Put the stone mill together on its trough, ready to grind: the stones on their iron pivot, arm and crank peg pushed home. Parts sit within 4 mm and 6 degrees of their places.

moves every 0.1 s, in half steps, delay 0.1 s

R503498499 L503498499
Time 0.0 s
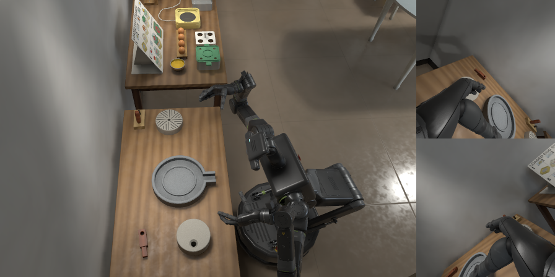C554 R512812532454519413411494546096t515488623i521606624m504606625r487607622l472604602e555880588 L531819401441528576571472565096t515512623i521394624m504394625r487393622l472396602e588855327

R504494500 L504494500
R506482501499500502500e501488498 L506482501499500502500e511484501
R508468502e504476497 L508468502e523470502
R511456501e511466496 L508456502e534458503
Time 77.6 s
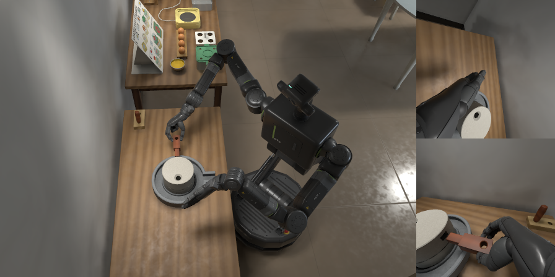C554 R468854506507580440400504494028t515523624i524566625m506567625r489543556l478542551e532789598 L485815422420521556524425562029t555396574i527357597m504347602r482355598l460378586e594826388

R504496487
R504498487
R503498488
R503498488
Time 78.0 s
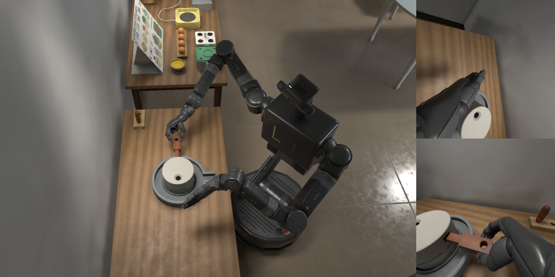C554 R469854504507579440400504494028t515523624i524566625m506567625r489543556l478542551e531790597 L485815422420521556524425562029t555396574i527357597m504347602r482355598l460378586e594826388

R503496488
R504496487
R504496487
R503498488
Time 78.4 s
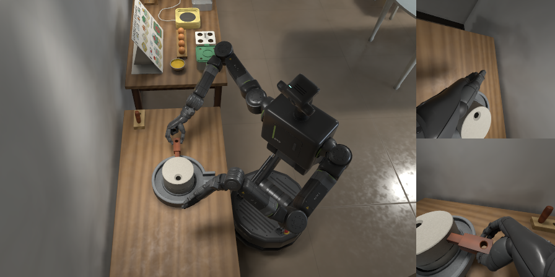C554 R469854501507579440400504494028t515523624i524566625m506567625r489543556l478542551e529792597 L485815422420521556524425562029t555396574i527357597m504347602r482355598l460378586e594826388

R503498488
R503498488
R503496488
R502496487
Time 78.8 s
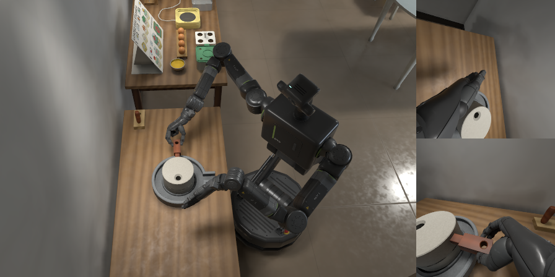C554 R469854499507579440400504494028t515523624i524566625m506567625r489543556l478542551e527793596 L485815422420521556524425562029t555396574i527357597m504347602r482355598l460378586e594826388

R503496486
R503498488
R503498488
R503498488
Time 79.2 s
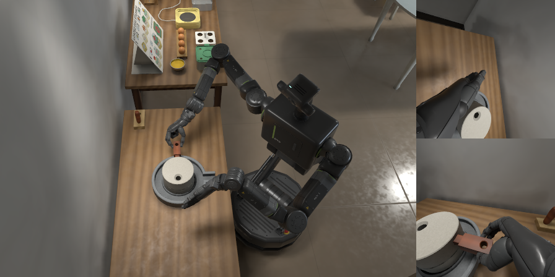C554 R469854496507579440400504494028t515523624i524566625m506567625r489543556l478542551e525794595 L485815422420521556524425562029t555396574i527357597m504347602r482355598l460378586e594826388

R503498488
R503498488
R503496488
R504496487
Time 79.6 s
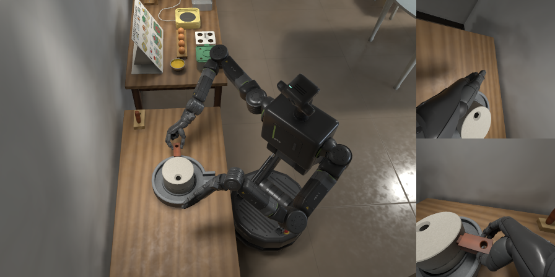C554 R470854494507579440400504494028t515523624i524566625m506567625r489543556l478542551e523795594 L485815422420521556524425562029t555396574i527357597m504347602r482355598l460378586e594826388

R504496487
R503498488
R503498488
R503496488
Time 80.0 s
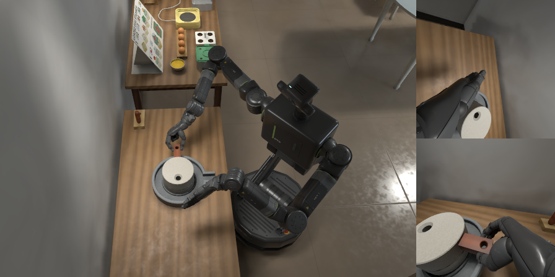C554 R470854492507580440400504494028t515523624i524566625m506567625r489543556l478542551e521795592 L485815422420521556524425562029t555396574i527357597m504347602r482355598l460378586e594826388

R503498499500500500500
hold
R503498499
hold
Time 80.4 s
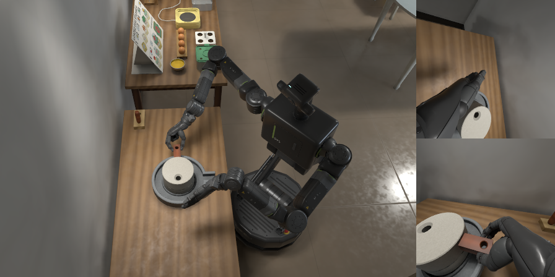C554 R470854492506580440400504494028t515523624i524566625m506567625r489543556l478542551e521795593 L486815422420521556524425562029t555396574i527357597m504347602r482355598l460378586e594826388

hold
hold
R508498497499502502500
R512496499499506502500
R514496498500508500500
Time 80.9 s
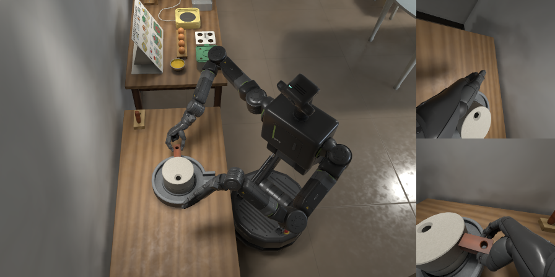C554 R470854492505579440400503496028t515523624i524566626m506567625r489543556l478542551e521795593 L485815422420521556524425562029t555396574i527357597m504347602r482355598l460378586e594826388

R512496497498506499500i498484495m500487496
hold
hold
R505496498500500500500
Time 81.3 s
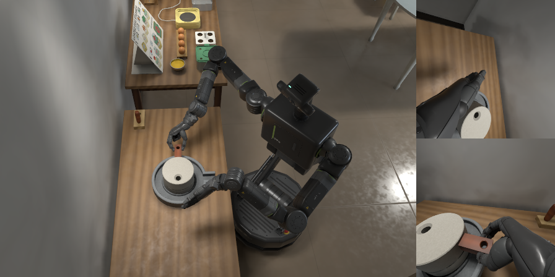C554 R471854492503579439400504499028t515524624i524566626m506567625r489543556l478542551e522796593 L485815422420521556524425562029t555396574i527357597m504347602r482355598l460378586e594826388

hold
hold
R504500497t502522494i498488496m499490496
R504502497t501508499i499496499m500496499
Rt500499500i500501500m500501500
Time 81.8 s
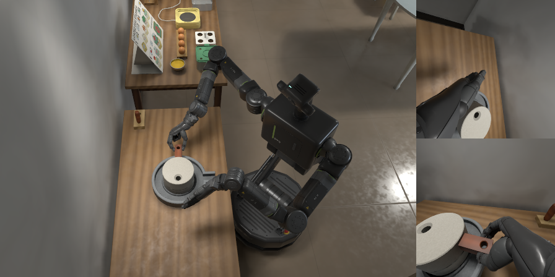C554 R472854492503579439400504499029t515523624i523566626m506567625r489543556l478542551e522796593 L485815422420521556524425562029t555396574i527357597m504347602r482355598l460378586e594826388

R503498499t500499500
R503496499t500499500i500502500m500502500
R503490499t500498500i500502500m500502500
R501466503t500495500i500507500m500506500r500499501l500499501
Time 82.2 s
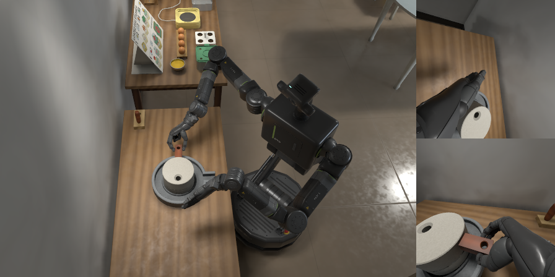C554 R472853492503579439400504499034t515520625i523569626m506570626r489543556l478542551e522796593 L485815422420521556524425562029t555396574i527357597m504347602r482355598l460378586e594826388

R495444511500504500500t500491500i500511500m500510500r500499502l500500503
R477440533499514502500t500492500i500511500m500511500r500498506l501499504
R458452555499526502500r500499504l501498506
R445474573497538501500r501497504
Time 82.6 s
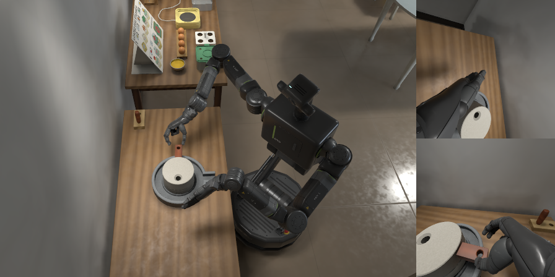C554 R466843498497579439400503509055t514512625i524581626m506582626r490541561l478540556e527793596 L486815422420521556524425562029t555396574i527357597m504347602r482355598l460378586e594826388

R439492579495544502500r501498503l500500502e528504516
R438500581494550504500r500499503l501500502e521512512
R441500576496550505500
R445502571498552504500
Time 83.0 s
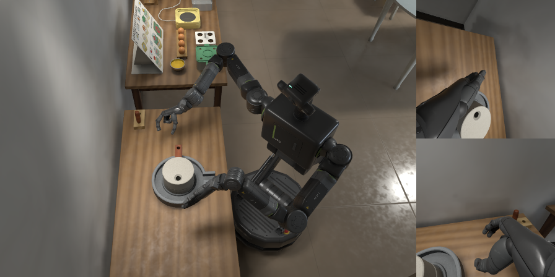C554 R453842515474576441409502542056t514511625i524582626m506583626r490539564l479540559e531795598 L485815422420521556524425562029t555396574i527357597m504347602r482355598l460378586e594826388

R444500569498552504500r500501501
R444500569497552505500r500501501
R444500570497550505500
R444500570497548505500r500500501
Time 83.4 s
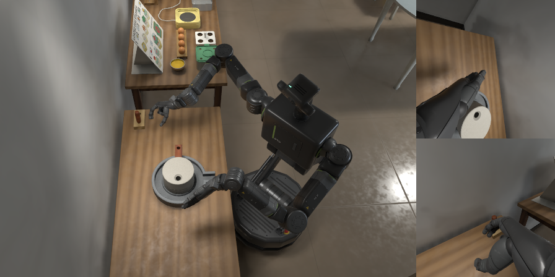C554 R440843531452574453431501572056t514511625i524582626m506583626r490540566l479540559e528796597 L485815422420521556524425562029t555396574i527357597m504347602r482355598l460378586e594826388

R444502569498544504500
R447504563499538502500
R452506557501530503500
R461506548501522503500
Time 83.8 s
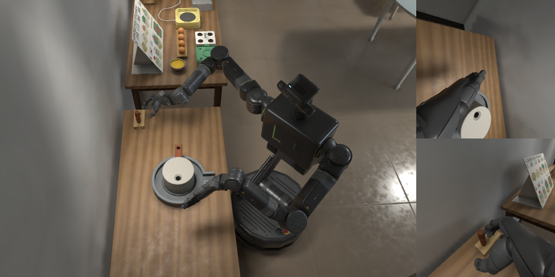C554 R428844546439573468454501589056t514511625i524582626m506583626r490540566l479540559e523797594 L485815422420521556524425562029t555396574i527357597m504347602r482355598l460378586e594826388

R469506541501514503500
R476504531e496508498
R482502523
R492500512500502500500
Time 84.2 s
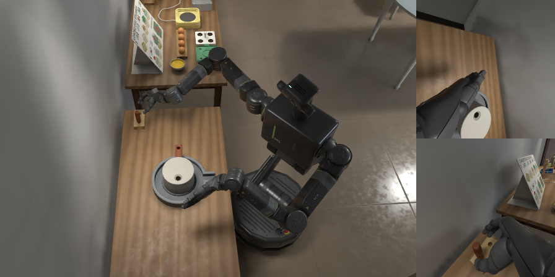C554 R422845553437572472459500591056t514511625i524582626m506583626r490540566l479540559e522798593 L485815422420521556524425562029t555396574i527357597m504347602r482355598l460378586e594826388

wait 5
R503496499
hold
hold
R489520495t501505500i500495500m500494500
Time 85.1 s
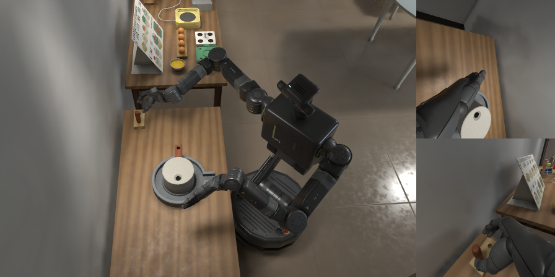C554 R421846553437572472460500592056t514511625i524582626m506583626r490540566l479540559e521798593 L485815422420521556524425562029t555396574i527357597m504347602r482355598l460378586e594826388

R478542490
R475550488t500505500i500495500m500494500
R478544490t500504500i500494500m500494500
R484534492t500504500i500494500m500494500
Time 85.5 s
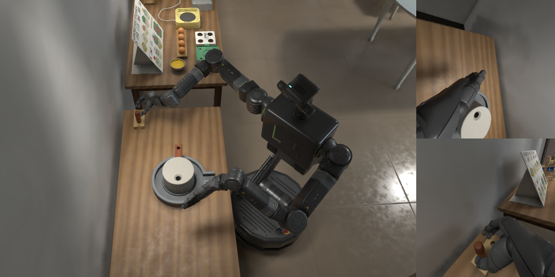C554 R417854551437572472460500592045t515516625i524576626m506576626r490540566l479540559e515799588 L485815422420521556524425562029t555396574i527357597m504347602r482355598l460378586e594826388

R489522495t500504500i500494500m500494500
R495512496t500505500i500494500m500494500
Rt500505500i500493500m500494500
Rt500505500i500493500m500494500
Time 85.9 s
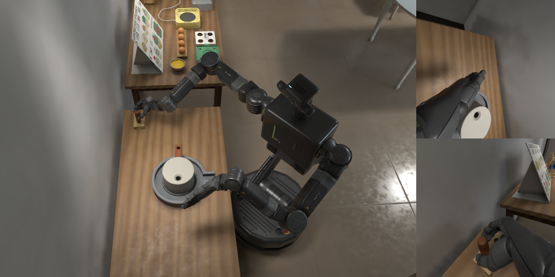C554 R414859550437572472460500592031t515521625i524568626m506568626r490540566l479540559e513799586 L485815422420521556524425562029t555396574i527357597m504347602r482355598l460378586e594826388

Rt500505500i500493500m500494500
Rt500505500i500493500m500494500
Rt500501499i500493499m500499499
Rt500507498i500497498m500497498
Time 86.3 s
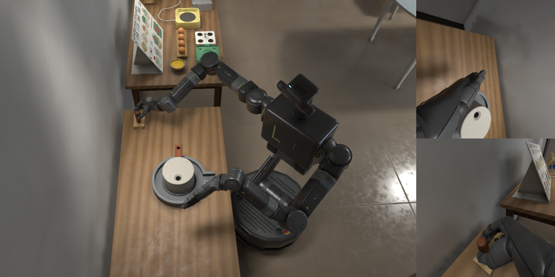C554 R414859550437572472460500592022t515524625i524560626m506562626r490540566l479540559e513799586 L485815422420521556524425562029t555396574i527357597m504347602r482355598l460378586e594826388

Rt501516496i499495498m500494497r500500498l500500498
Rt502521495i498493498m499491497r500500497
Rt502519495i498492497r500500497l501500497
R503492499i498491497m499490496r500500497
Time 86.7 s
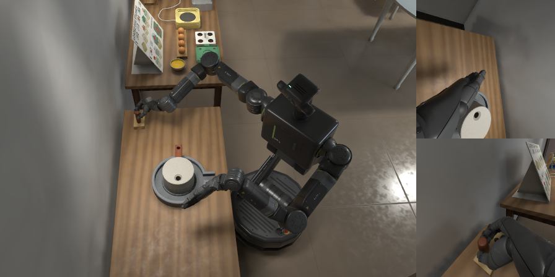C554 R414859550437572472460500592020t515527624i524560626m506563626r490540564l479540558e513799586 L485815422420521556524425562029t555396574i527357597m504347602r482355598l460378586e594826388

R503474499t502518495r500500497l501500498
R506452496499498502500t502519495r500500497l500500498
R513432491499492502500i499490497m500489496r500500497l500500498
R520418485500484500500t502520494r500501497l500500498
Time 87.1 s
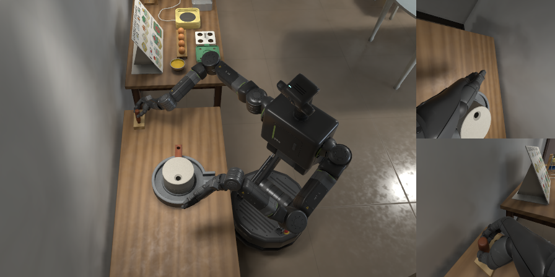C554 R415853550437572471459500591019t515527624i523560626m506562626r490540560l479540555e515799589 L485815422420521556524425562029t555396574i527357597m504347602r482355598l460378586e594826388

R530410475500474500500i498490496m500489495l500501498
R542408465499464502500t501521494r500501498l500501498e547498532
R547410458499456502500e548500530
R549416455499452502500e545500526
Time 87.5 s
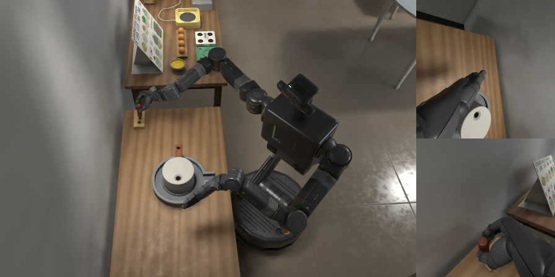C554 R422835543444572459441500581019t515527624i524559625m506562626r490541557l479541552e525798595 L485815422420521556524425562029t555396574i527357597m504347602r482355598l460378586e594826388

R554434448499450502500r499501499l500501499
R561452443499450502500
R564472438500450500500
R565486434500450500500r500502499
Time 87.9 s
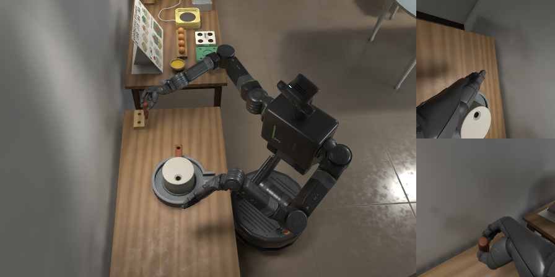C554 R434822531461571441416500555019t515527624i523559625m506562625r490541556l478542551e532797599 L485815422420521556524425562029t555396574i527357597m504347602r482355598l460378586e594826388

R566494432499448502500
R569498431499450502500e516504508
R570500429500452500500e505506503
R572498424500452500500e496502498
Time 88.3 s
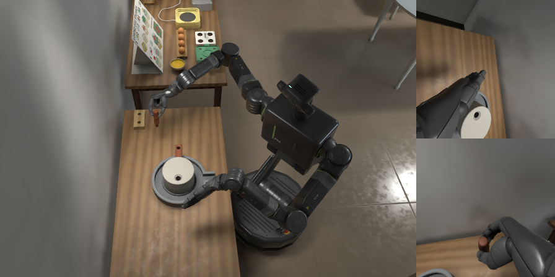C554 R448822516484571431402499521019t515527624i523559625m506562625r490543556l478542551e536797600 L486815422420521556524425562029t555396574i527357597m504347602r482355598l460378586e594826388

R572500426500456500500e491500496
R566498432498466499500e490504497
R561500438498474499500e484506492
R552502447500482500500
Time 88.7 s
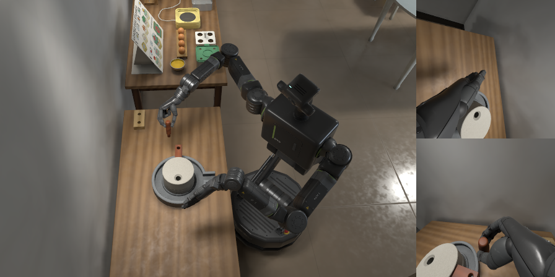C554 R462822503503571429400499495019t515527624i523559625m506562625r490543556l478542551e534797600 L485815422420521556524425562029t555396574i527357597m504347602r482355598l460378586e594826388

R542512460500490500500
R530522470
R517526484
R508526493
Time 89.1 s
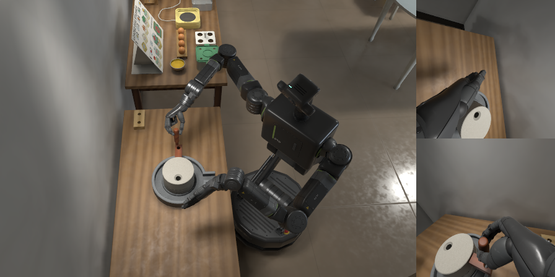C554 R471826493509571430401499486019t515527624i523559625m506562625r490543556l478542551e531797598 L485815422420521556524425562029t555396574i527357597m504347602r482355598l460378586e594826388

hold
R503504499
hold
hold
hold
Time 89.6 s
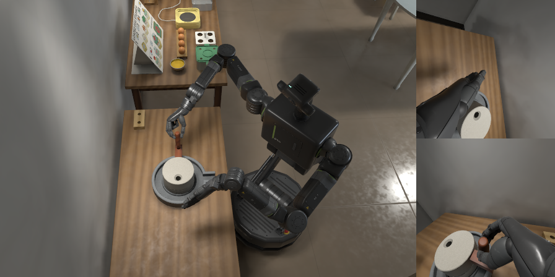C554 R471829493509570430401500487019t515527624i523559625m506562625r490543556l478542551e531797598 L485815422420521556524425562029t555396574i527357597m504347602r482355598l460378586e594826388

R503498499506500501500
R503498499511500501500
R502500496513500502500
R503502495511500501500
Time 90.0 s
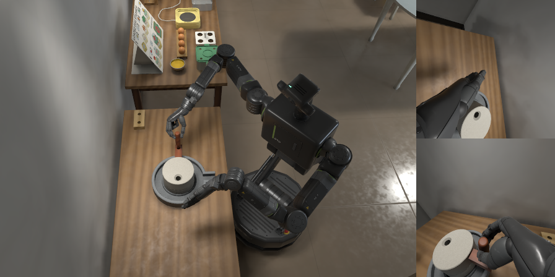C554 R471829493509575434401500487019t515527624i523559625m506562625r490543556l478542551e529796597 L485815422420521556524425562029t555396574i527357597m504347602r482355598l460378586e594826388

R504504497
R503506499
R503508499
R504508497
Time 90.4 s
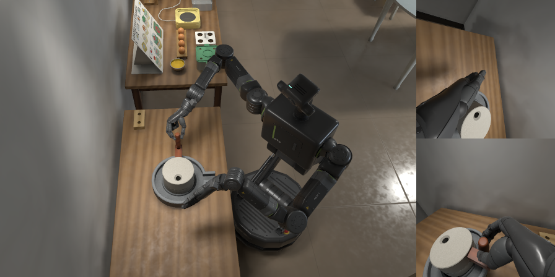C554 R471831493509576436401500487019t515527624i523559625m506562625r490543556l478542551e528796597 L485815422420521556524425562029t555396574i527357597m504347602r482355598l460378586e594826388

R504510497
R503510499
R503508499
R503508499
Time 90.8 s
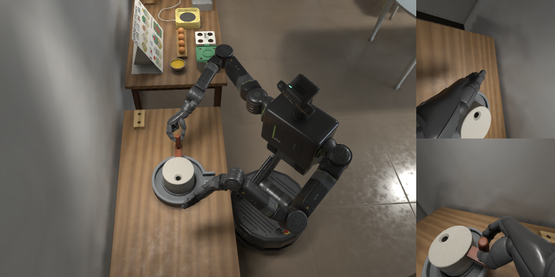C554 R472833492509576436401500487019t515527624i523559625m506562625r490543556l478542551e528796597 L485815422420521556524425562029t555396574i527357597m504347602r482355598l460378586e594826388

R502510496
R502510496
R503508499
R503508499
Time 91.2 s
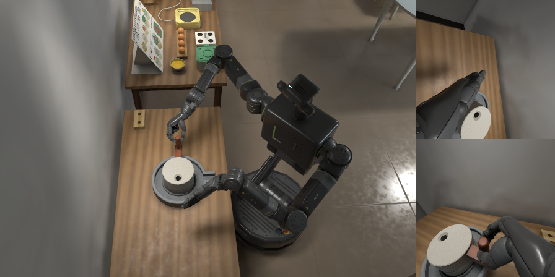C554 R472836492509576436401500487019t515527624i523559625m506562625r490543556l478542551e528796597 L485815422420521556524425562029t555396574i527357597m504347602r482355598l460378586e594826388

R503510499
R503510499
R501508498
R504508497t500521493i499491497m500490496
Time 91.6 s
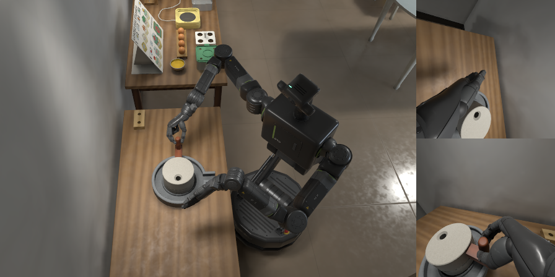C554 R471838492509576436401500487019t516527624i523559625m506562625r490543556l478542551e528796596 L486815422420521556524425562029t555396574i527357597m504347602r482355598l460378586e594826388

R503498499
hold
hold
hold
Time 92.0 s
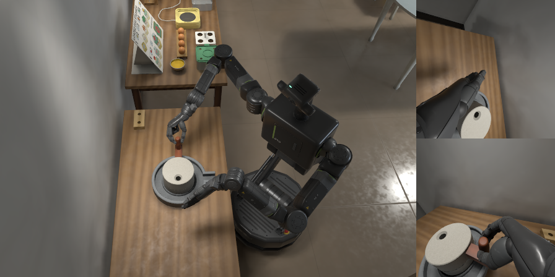C554 R472838492509576436401500487019t515527624i524559625m507562626r490543556l478542551e528796596 L485815422420521556524425562029t555396574i527357597m504347602r482355598l460378586e594826388

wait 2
R501496498t500516496i498493498m499491497
R501494498t500506499i499497499m500497499
R503494499t500499500i500501500m500501500
R503494499t500499500
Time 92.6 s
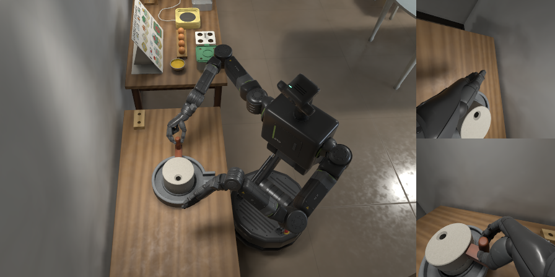C554 R471837492509576436401500487020t515526624i524560626m507563626r490543556l478542551e527796596 L485815422420521556524425562029t555396574i527357597m504347602r482355598l460378586e594826388

R503494499t500499500i500502500m500502500
R501490503t500498500i500502500m500502500
R499474515t500496500i500506500m500506500r500499501l500500501
R499458530t500491500i500513500m500511500r500498504l501498503
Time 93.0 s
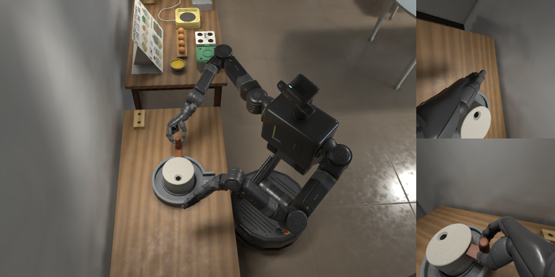C554 R471836492509576436401500487025t515524624i524562626m507566626r490543556l478542551e529796597 L485815422420521556524425562029t555396574i527357597m504347602r482355598l460378586e594826388

R497446547t500487500i500517500m500514499l501497504
R494440559t500484500i500518500m500516499r500499506l501497504
R492440567t500489500i499513500m500512500r500499505l500499505e550504520
R491444569t500496500r500500504l500501503
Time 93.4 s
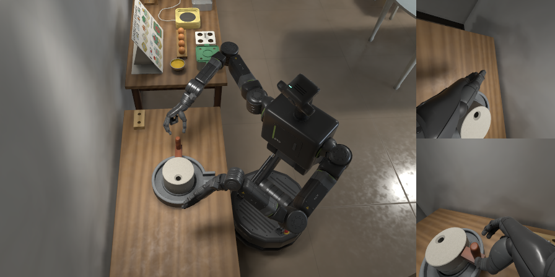C554 R470825503509576436401500487060t515508625i524583626m507583625r490541562l479538556e539794601 L486815422420521556524425562029t555396574i527357597m504347602r482355598l460378586e594826388

R493452565r500500502l500501503
R494458559r500500502
R496462549
R495468542
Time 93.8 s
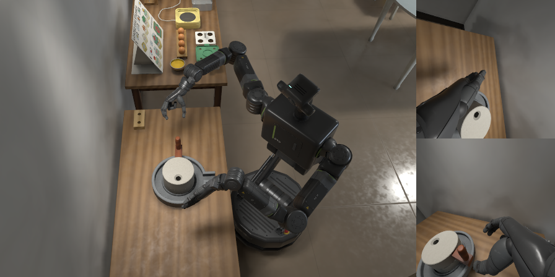C554 R468815517509576436401500487066t515506625i523587626m507587626r490540565l478539560e546796603 L486815422420521556524425562029t555396574i527357597m504347602r482355598l460378586e594826388

R494472535
R495478529
R499486515
hold
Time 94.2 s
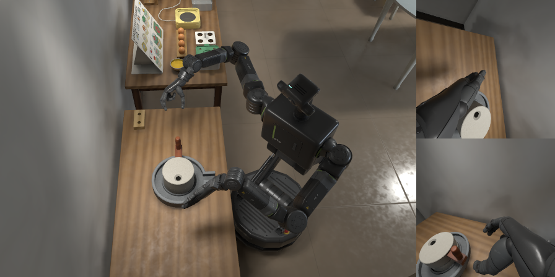C554 R467810524509576436401500487066t515506625i523587626m507587626r490540566l478539560e548797604 L486815422420521556524425562029t555396574i527357597m504347602r482355598l460378586e594826388

hold
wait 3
R501500498
hold
hold
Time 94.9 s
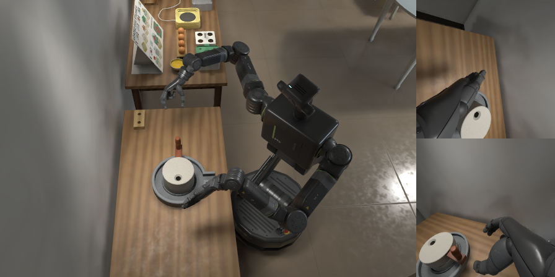C554 R467810524509576436401500487066t515506625i523587626m507587626r490540566l478539560e548797604 L486815422420521556524425562029t555396574i527357597m504347602r482355598l460378586e594826388

hold
R505520480496502498500t500505500i500496500m499494500
R507544463493504497500t500511500i500490500m499489500
R511566450486506493500t500501500i500501500m500499500e499510502
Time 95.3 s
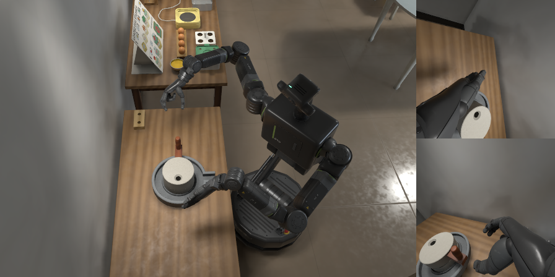C554 R467815520509574434401501488056t515511625i523582626m506582626r490540566l478539560e547796604 L486815422420521556524425562029t555396574i527357597m504347602r482355598l460378586e594826388

R513576442480508490500t501509499i500496499m500496498r500500499l500500499
R512576439478510491500t500501500i500497500m500496500r500500501l501500500
R512576444479510492500t500504500m500495500r500500501
R511568450481508493500t500503500i500498500m500499500
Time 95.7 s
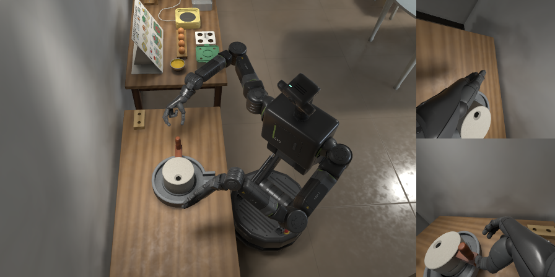C554 R469831508509563423400506494047t515516624i523579626m506577625r490540566l479539560e545797603 L486815422420521556524425562029t555396574i527357597m504347602r482355598l460378586e594826388

R511560454486506493500t501516497i500493499m500494498r500500498l500500498e468510489
R509548462489506495500t500502500i500498500m500498500r500500499l499500500
R508538466493504497500t500496501m500501501r500500501
R506530474r500500501l500500501
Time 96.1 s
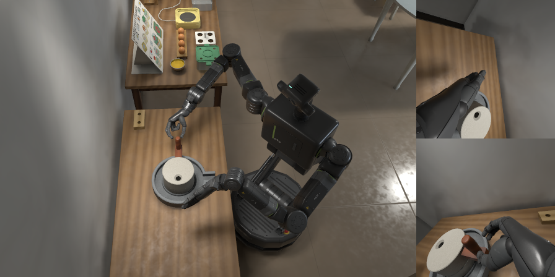C554 R471842499508555417401510497039t515521624i523576626m506575625r490540566l478539559e539800601 L485815422420521556524425562029t555396574i527357597m504347602r482355598l460378586e594826388

R505522480t500496500
R503510490
hold
R503498499
